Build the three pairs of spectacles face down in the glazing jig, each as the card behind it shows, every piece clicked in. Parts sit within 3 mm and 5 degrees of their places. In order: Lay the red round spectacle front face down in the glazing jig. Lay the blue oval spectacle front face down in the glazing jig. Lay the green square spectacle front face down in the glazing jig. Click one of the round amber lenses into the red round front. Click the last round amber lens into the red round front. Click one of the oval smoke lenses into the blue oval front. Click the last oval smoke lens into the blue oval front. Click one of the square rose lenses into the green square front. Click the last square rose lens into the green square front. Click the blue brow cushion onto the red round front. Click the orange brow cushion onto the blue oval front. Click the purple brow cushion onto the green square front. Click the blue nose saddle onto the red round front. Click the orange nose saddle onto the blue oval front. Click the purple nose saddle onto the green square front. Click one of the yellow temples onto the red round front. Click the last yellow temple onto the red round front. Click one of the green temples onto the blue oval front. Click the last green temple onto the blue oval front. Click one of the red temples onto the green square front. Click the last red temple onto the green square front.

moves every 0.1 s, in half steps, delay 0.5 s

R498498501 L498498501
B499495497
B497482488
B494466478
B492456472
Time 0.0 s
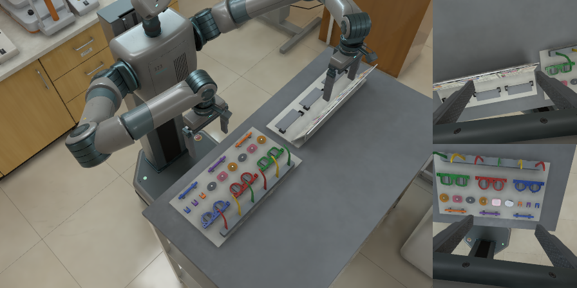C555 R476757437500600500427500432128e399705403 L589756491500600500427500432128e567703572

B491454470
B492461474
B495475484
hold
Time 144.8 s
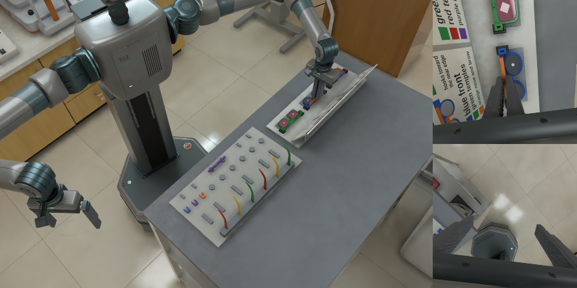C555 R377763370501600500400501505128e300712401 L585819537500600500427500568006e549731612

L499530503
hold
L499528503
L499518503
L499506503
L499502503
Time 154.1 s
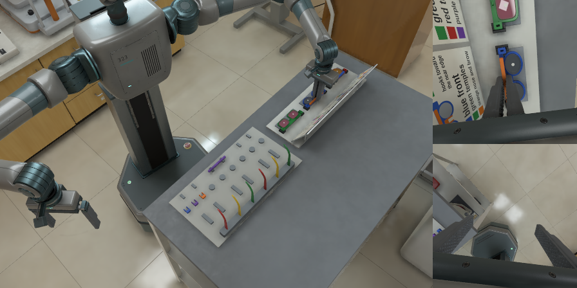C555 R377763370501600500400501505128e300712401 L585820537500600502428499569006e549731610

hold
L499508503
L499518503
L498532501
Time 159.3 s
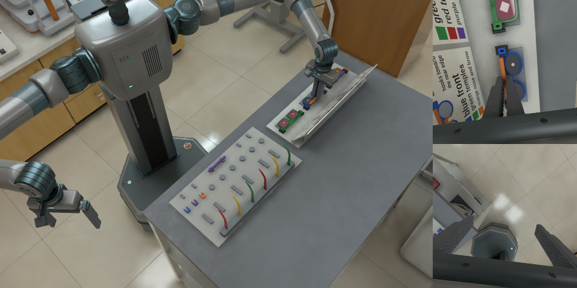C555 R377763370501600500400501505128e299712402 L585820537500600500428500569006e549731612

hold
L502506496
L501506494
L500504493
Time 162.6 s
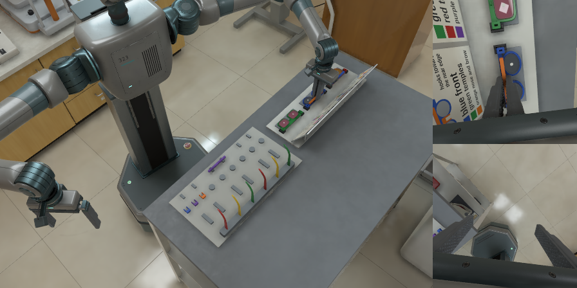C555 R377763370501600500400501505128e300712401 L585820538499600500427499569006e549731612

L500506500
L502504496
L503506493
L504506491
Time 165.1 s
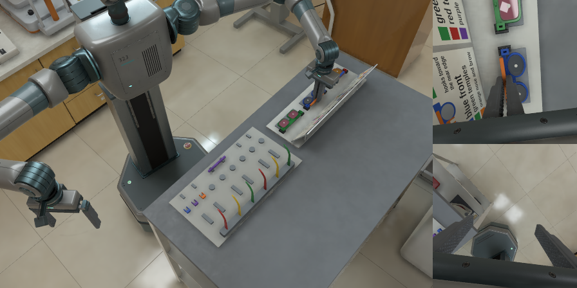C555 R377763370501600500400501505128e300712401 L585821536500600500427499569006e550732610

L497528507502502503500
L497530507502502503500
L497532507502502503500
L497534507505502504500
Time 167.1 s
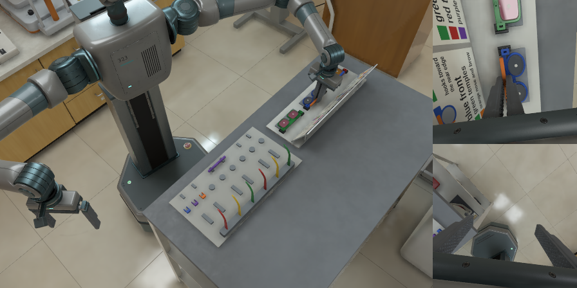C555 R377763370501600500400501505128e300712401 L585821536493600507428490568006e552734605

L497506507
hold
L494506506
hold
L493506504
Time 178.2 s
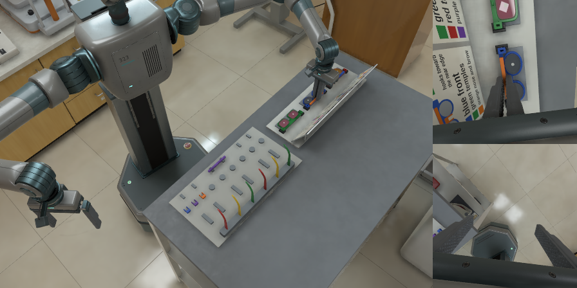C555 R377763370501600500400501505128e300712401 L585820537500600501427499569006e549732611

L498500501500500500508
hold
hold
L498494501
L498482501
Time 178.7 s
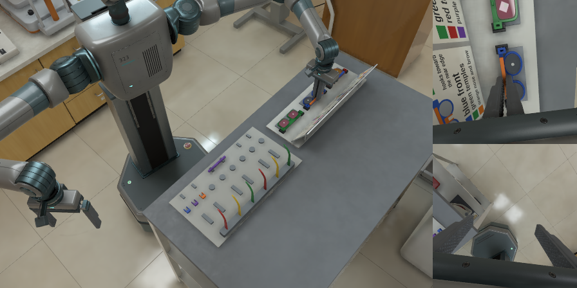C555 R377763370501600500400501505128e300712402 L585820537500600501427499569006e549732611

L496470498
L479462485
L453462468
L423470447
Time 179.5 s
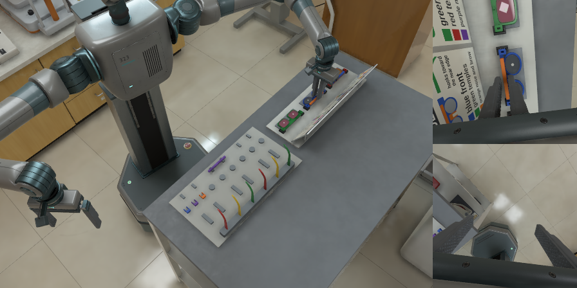C555 R377763370501600500400501505128e299712402 L582815535500600501427499569014e549731612

L378498414e528518425
L381498415
L381498415
L381500415
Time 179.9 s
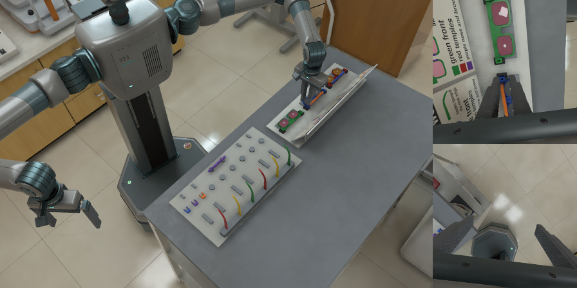C555 R377763370501600500400501505128e299712402 L567813524500600501427500569020e551733606

L380498416498500501500
L380498416
L380498416e515528374
L380498416e508526360
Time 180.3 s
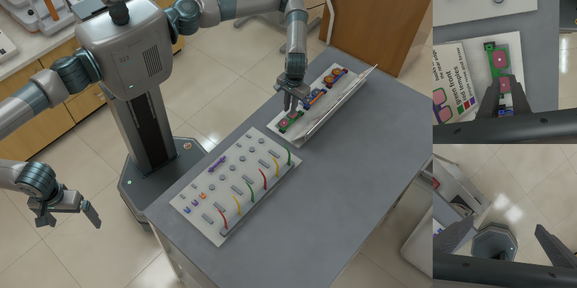C555 R377763370501600500400501505128e300712402 L549813510500600501427500569020e555736594

L381498415
L381498415
L381500415
L380500416
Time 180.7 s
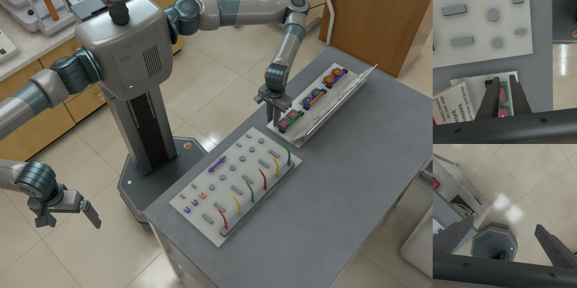C555 R377763370501600500400501505128e300712402 L533813498500600501427500569020e558740581

L380498416
L380498416
L382500416e450520351
L387502420e444518360
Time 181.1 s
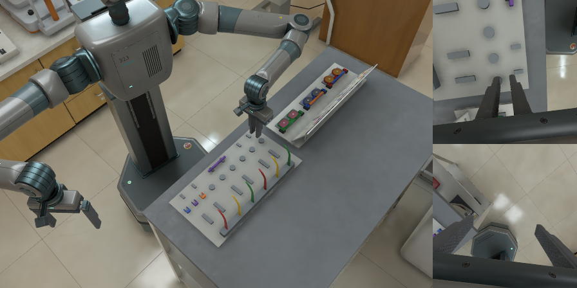C555 R377763370501600500400501505128e299712402 L512813483500600501427500569020e558745554

L397506428e443518377
L419514445e450520406
L442518461e463520438
L467516478e478514466
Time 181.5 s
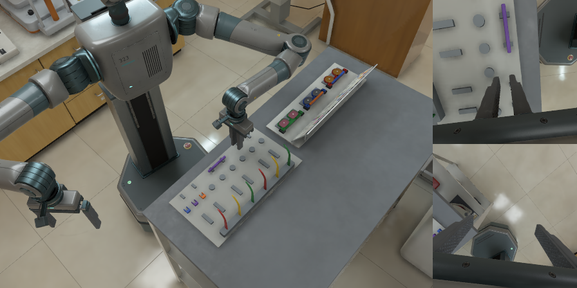C555 R377763370501600500400501505128e299712402 L493813469500600501427500569020e553749530

L485508491
hold
hold
hold
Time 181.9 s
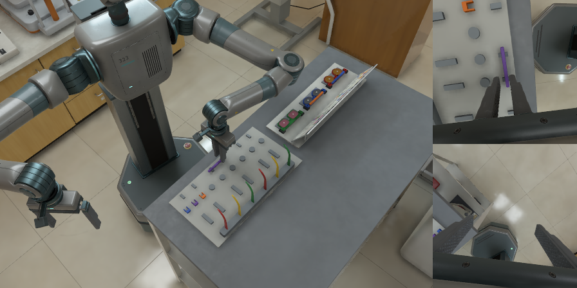C555 R377763370501600500400501505128e299712402 L480814460501600501427500569020e546751515

hold
hold
L503498505
hold
hold
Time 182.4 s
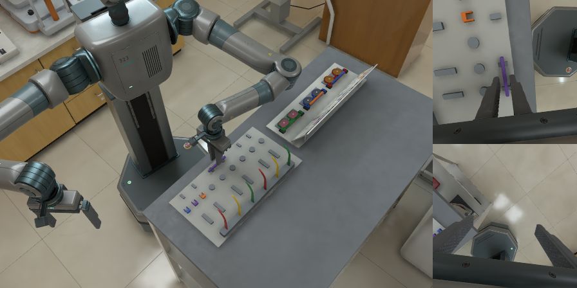C555 R377763370501600500400501505128e299712402 L477816458500600500427500569020e543753511

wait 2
L499510503
L499520503
L499526503
L501526502
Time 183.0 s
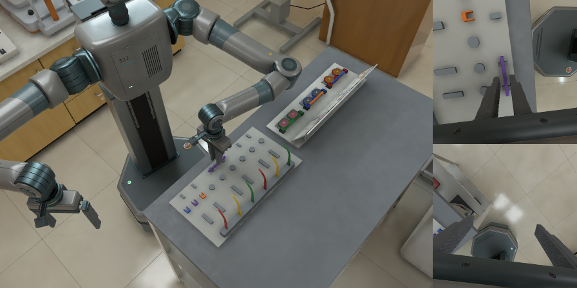C555 R377763370501600500400501505128e299712402 L478816458500600500427500569020e543753511

L501522502
L499518503
hold
hold
hold
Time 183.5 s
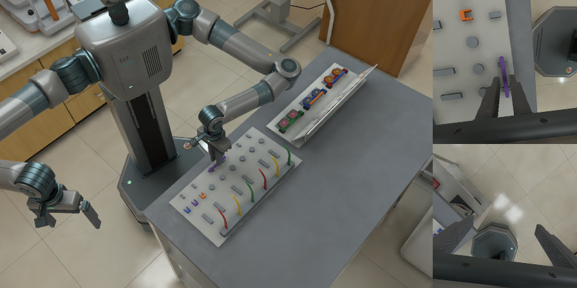C555 R377763370501600500400501505128e299712402 L478819458500600500427500569020e543755512

L501498502498500501480
hold
hold
hold
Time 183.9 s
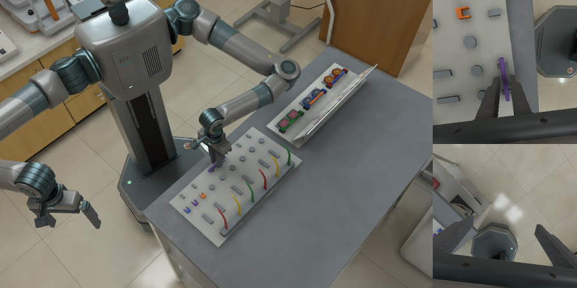C555 R377763370501600500400501505128e299712402 L478822458500600500427500569020e543756512

hold
hold
L500484504
L504470507
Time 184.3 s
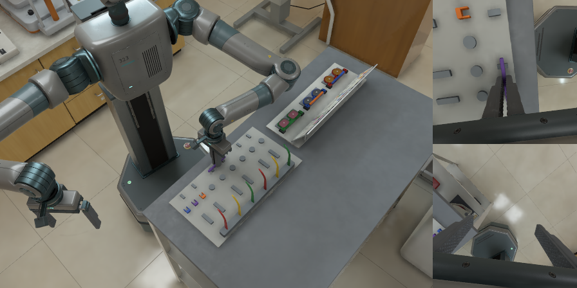C555 R377763370501600500400501505128e299712402 L478822458500600500427500569007e543756513

L522456517
L547452532
L578460552
L605472568
L623484581
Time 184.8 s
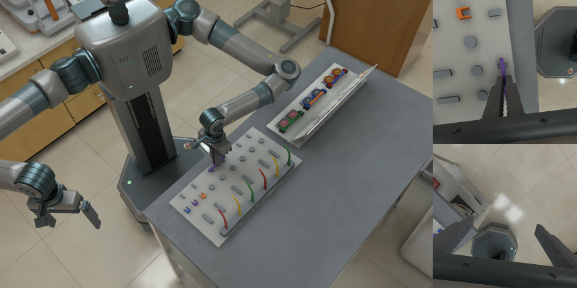C555 R377763370501600500400501505128e299712402 L478821458500600500427500569006e543756513

L629492586
L632496587502500499500
L632498587
L630498585
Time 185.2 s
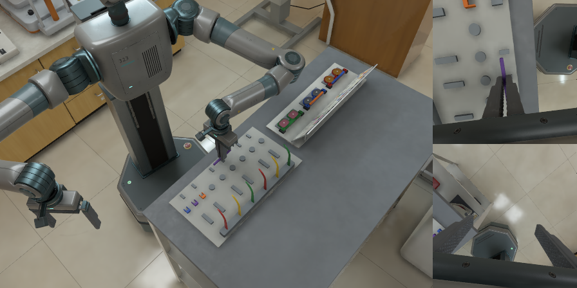C555 R377763370501600500400501505128e299712402 L488814464500600500427500569006e550751523

L633498586e516466644
L633498586e508464639
L633498586
L632500587
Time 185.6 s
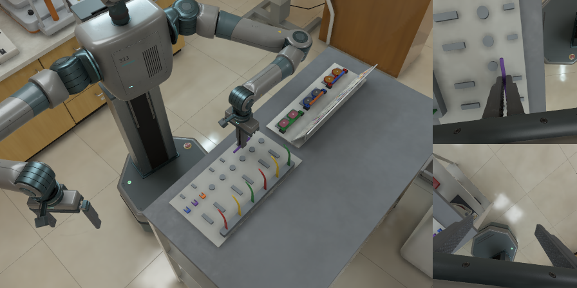C555 R377763370501600500400501505128e299712402 L505813475499600500427500569006e556748541

L630500585
L627504583
L615510576
L591520561
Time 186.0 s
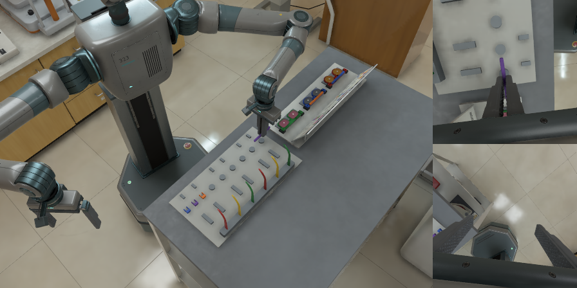C555 R377763370501600500400501505128e299712402 L526813488499600500427499569006e559743564

L563526543
L535522525
hold
hold
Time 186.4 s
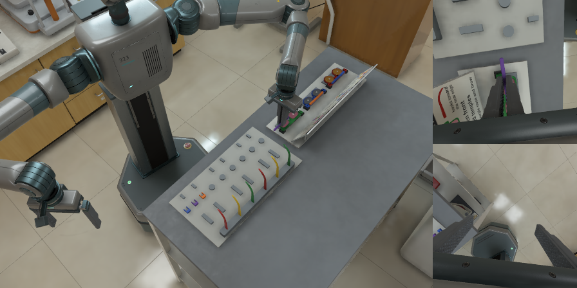C555 R377763370501600500400501505128e299712402 L548814502499600500427499569006e557738587

hold
hold
hold
hold
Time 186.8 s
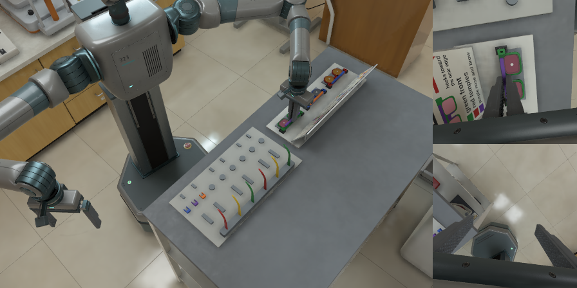C555 R377763370501600500400501505128e299712402 L556817507499600500427499569006e556738592

L497498499
hold
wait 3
L499502498499500498500
L499506498
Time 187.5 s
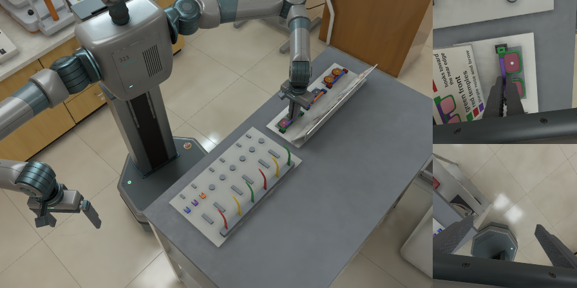C555 R377763370501600500400501505128e299712402 L556818508500600500427499569006e556738592

L499508498
L500510500
L498510501
L499512503
L499514503
L499516503
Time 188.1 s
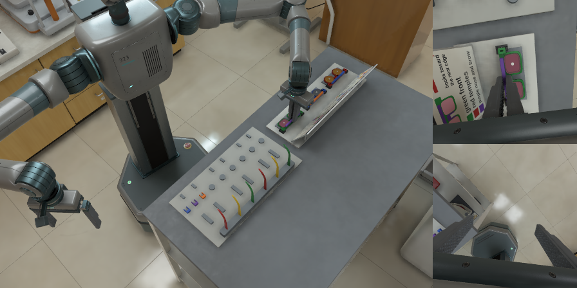C555 R377763370501600500400501505128e299712402 L556818507500600500427500569006e556738592

hold
hold
L499506503
L499498503
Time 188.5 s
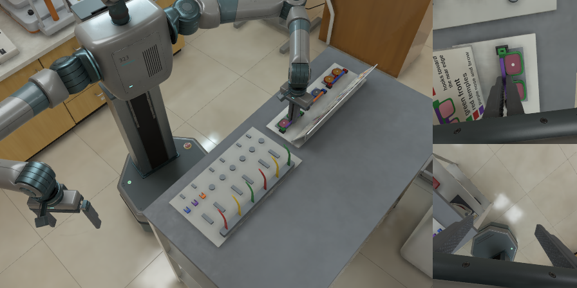C555 R377763370501600500400501505128e299712402 L556820507500600500427500569006e556739591

hold
hold
hold
hold
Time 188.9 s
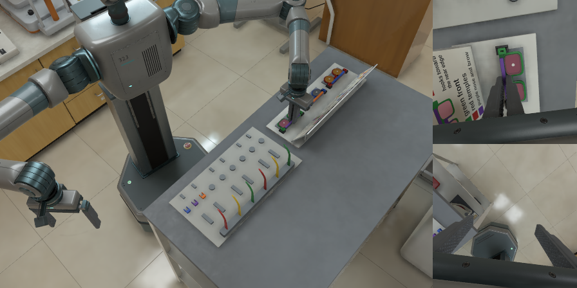C555 R377763370501600500400501505128e300712402 L556820507500600500427500569006e556739591

hold
hold
L498498501500500500510
L498498501500500500508
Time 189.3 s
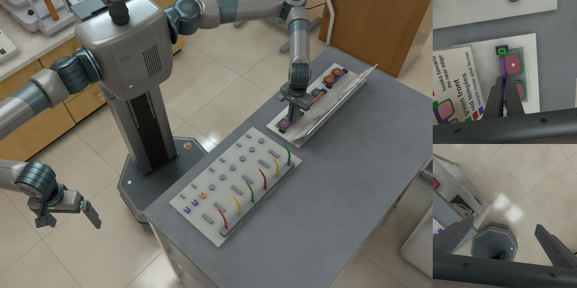C555 R377763370501600500400501505128e300712402 L556820507500600500427500569006e556739591

L498496501
L500484500
L496470498
L479462482e507486481
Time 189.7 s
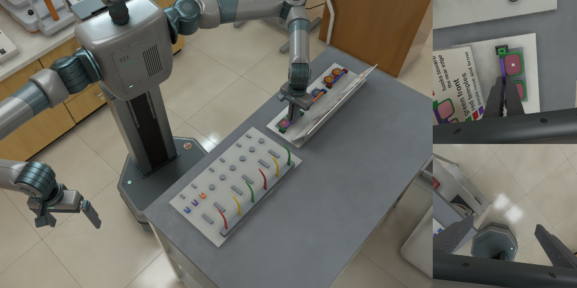C555 R377763370501600500400501505128e299712402 L556820507500600500427500569009e556739592

L457462463500498500500
L431472440500492500500
L413480423500484500515
L398490411500470500500
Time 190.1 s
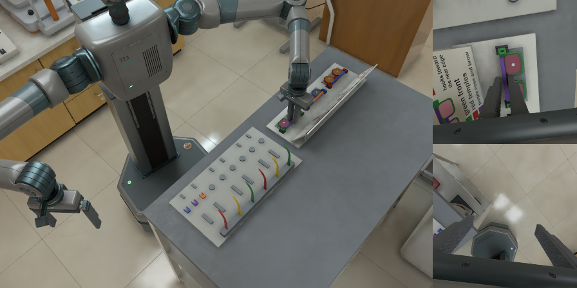C555 R377763370501600500400501505128e299712402 L556819507500600500427500569014e556739591

L392494405500460500500
L391498404500452500500
L389498405500450500500
L389498405498448501500e493526362
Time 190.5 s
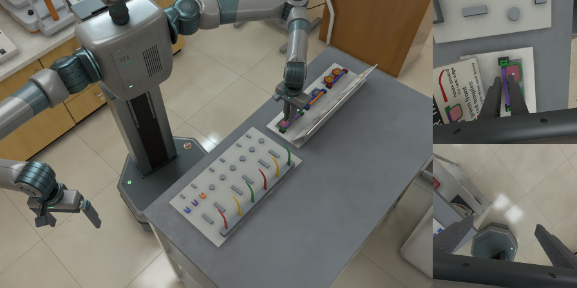C555 R377763370501600500400501505128e299712402 L550814501500600500426500567014e557737587

L389498405498446501500
L391498404498446501500
L391500404500446500500
L390500402500448500500
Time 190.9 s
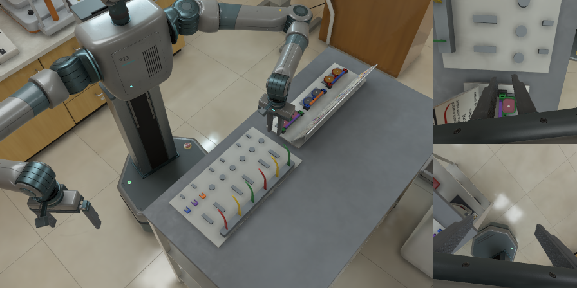C555 R377763370501600500400501505128e299712402 L531813484501600500412500547029e559743564

L389498405498448501500
L389498405498448501500
L389498405498446501500e441518367
L391498404498446501500
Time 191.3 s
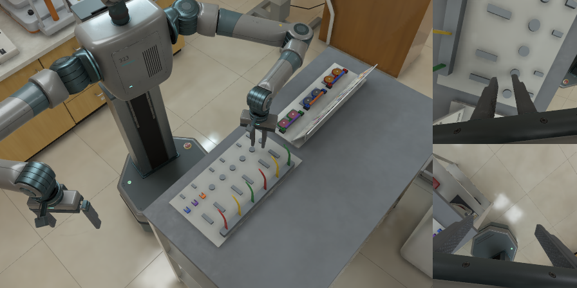C555 R377763370501600500400501505128e299712402 L515813469501600500402501521029e557747543

L391498404498446501500
L392498405498448501500
L390498406498448501500
L392498405498448501500
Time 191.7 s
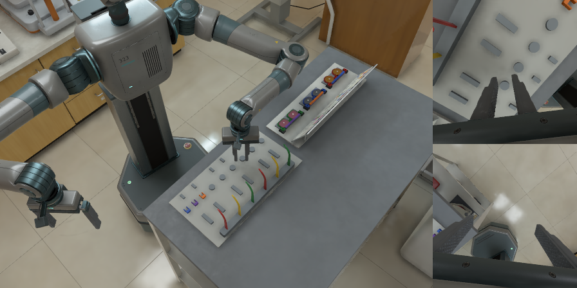C555 R377763370501600500400501505128e299712402 L500813455501600501400501496029e551750526

L390498406498448501500
L390500406500448500500
L392502405500448500500
L398506411497456499500e392502413
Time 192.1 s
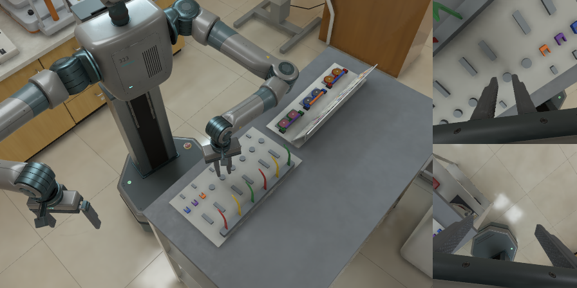C555 R377763370501600500400501505128e299712402 L483813440500600501405500468029e540753506

L408512419497464499500e399502427
L428520439497478499500e422502448
L453526459e443510467
L474522478
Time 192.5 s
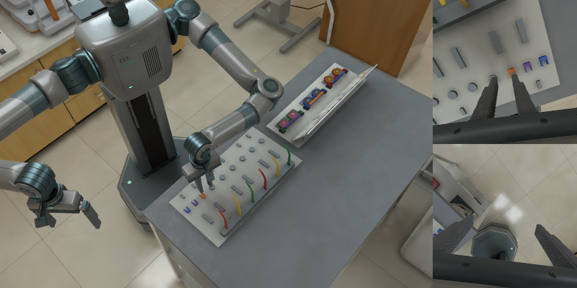C555 R377763370501600500400501505128e299712402 L464813423500600501420501440029e521755485

hold
L496504498498500501500
hold
hold
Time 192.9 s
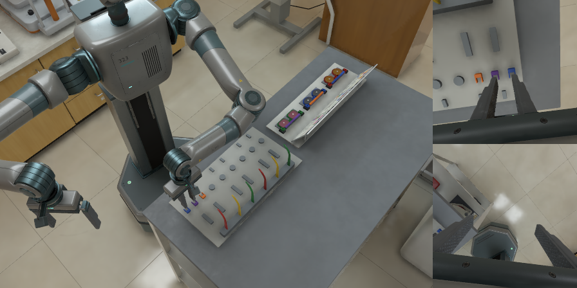C555 R377763370501600500400501505128e299712402 L451816412501600501431501428029e507756475

hold
hold
L500498504
L503496505
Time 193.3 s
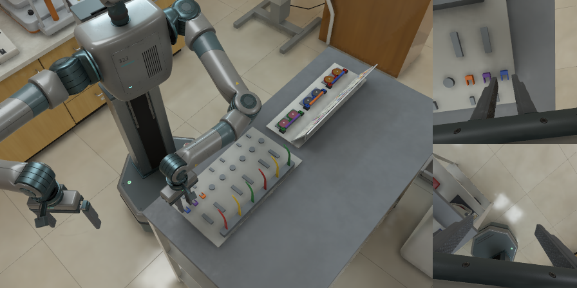C555 R377763370501600500400501505128e300712402 L450818410500600500431500428029e505757474

hold
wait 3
L499508503
L499518503
L499526503
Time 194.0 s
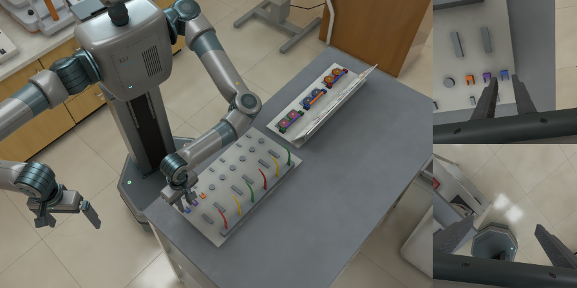C555 R377763370501600500400501505128e299712402 L450818410500600500431500428029e506757475

L498526501498500501500
L498522501
L499516503
hold
hold
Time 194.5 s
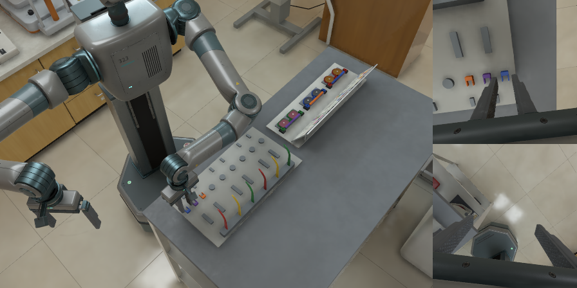C555 R377763370501600500400501505128e299712402 L450820410500600500431500428029e506757475

hold
L501498502500500500471
hold
hold
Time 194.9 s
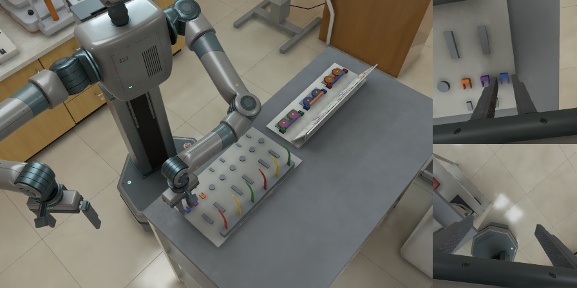C555 R377763370501600500400501505128e299712402 L450823410500600500431500428029e505760475

L499498503
hold
hold
hold
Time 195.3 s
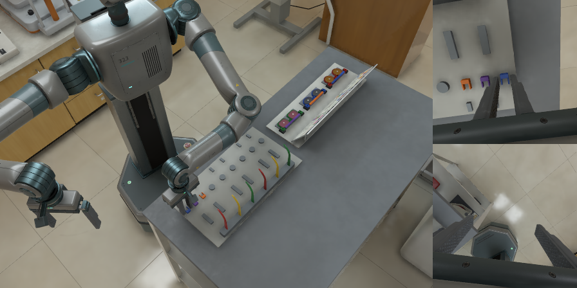C555 R377763370501600500400501505128e299712402 L450824410500600500431500428016e505760476

L499484503
L503468505
L516450518
L535440537
L563448564
L587462587e594488566
L600480605e606496584
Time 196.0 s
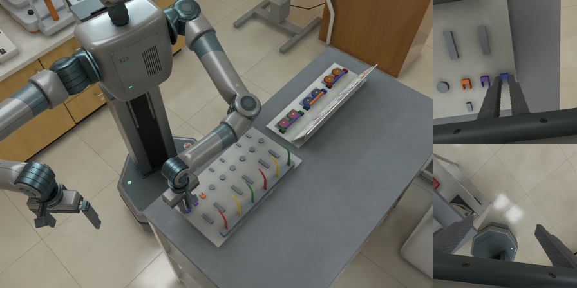C555 R377763370501600500400501505128e299712402 L450823410500600500431500428016e505760475

L607488612
L609496615
L609498615
L609500615
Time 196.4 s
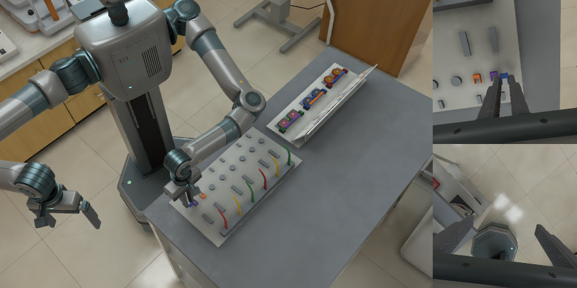C555 R377763370501600500400501505128e299712402 L454815414500600499431499428016e511757478

L611498614
L611498614
L611498614e576482634
L609500615e568482639
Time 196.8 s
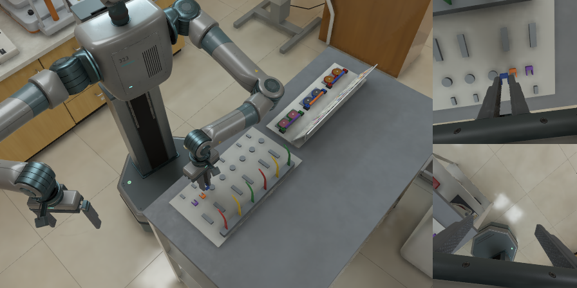C555 R377763370501600500400501505128e299712402 L472813432500600499431499428016e532757497

L609498615e561478644
L609498615e553478649
L611498614
L611498614
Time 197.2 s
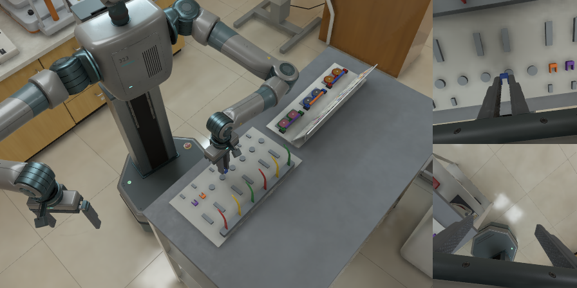C555 R377763370501600500400501505128e299712402 L487813448499600499431499428016e542757512

L611498614
L611498614
L609498615
L609498615
